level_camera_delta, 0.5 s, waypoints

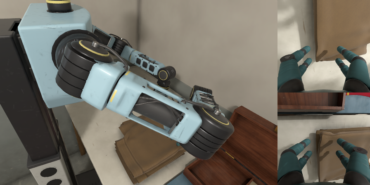R 215 584 493, -16 98 -11, -82 -19 -53, 66, tips 19 -41 131, 19 41 131, -19 42 131, -19 -41 131. L 109 584 657, -16 98 -10, -82 -19 -54, 66, tips 19 41 131, 19 -41 131, -19 -41 131, -19 41 131. Base. Camera 669, 2 57 82, 100 -4 0

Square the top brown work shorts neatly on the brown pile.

R472493486510498485500i500500500r500500500 L488494464509499486500t500500500i500500500m500500500r500500500
